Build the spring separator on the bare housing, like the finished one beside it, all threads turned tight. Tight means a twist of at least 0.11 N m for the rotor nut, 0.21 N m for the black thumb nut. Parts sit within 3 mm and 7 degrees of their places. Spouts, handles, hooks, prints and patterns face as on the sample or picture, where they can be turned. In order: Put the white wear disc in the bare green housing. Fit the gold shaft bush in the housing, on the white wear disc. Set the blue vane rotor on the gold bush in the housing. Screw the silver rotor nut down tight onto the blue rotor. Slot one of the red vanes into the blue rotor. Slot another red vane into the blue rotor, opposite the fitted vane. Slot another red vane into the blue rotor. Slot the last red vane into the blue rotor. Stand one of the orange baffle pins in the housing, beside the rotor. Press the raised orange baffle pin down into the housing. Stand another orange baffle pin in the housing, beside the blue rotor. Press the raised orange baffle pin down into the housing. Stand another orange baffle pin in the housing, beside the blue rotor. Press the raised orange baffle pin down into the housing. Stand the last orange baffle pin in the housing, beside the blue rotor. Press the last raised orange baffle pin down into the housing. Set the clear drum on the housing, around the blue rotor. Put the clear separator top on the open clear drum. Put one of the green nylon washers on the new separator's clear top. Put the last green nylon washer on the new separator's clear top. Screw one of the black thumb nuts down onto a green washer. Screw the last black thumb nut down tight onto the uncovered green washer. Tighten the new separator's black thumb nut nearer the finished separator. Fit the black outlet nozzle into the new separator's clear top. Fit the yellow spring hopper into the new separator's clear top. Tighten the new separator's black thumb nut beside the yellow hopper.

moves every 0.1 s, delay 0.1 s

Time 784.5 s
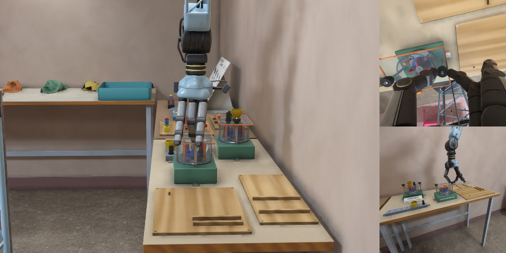C511 R506583642500600500468500405020t500477676i530602674m500520678r470602674e496407596

hold
hold
Rt500512496i500503498m500482493r500503498
Rt500499500i500501500m500499500r500501500
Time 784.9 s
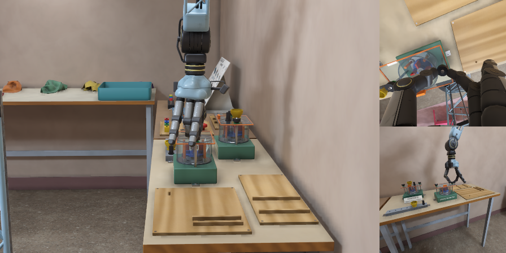C511 R505583642499600500465500406019t500477676i530601674m500519678r470602674e496408596

R503499499m500501500
R503497499r500501499
R502489500500498499500t500500499e497490499
R501482503500495500500t500500499m500500499e497483504
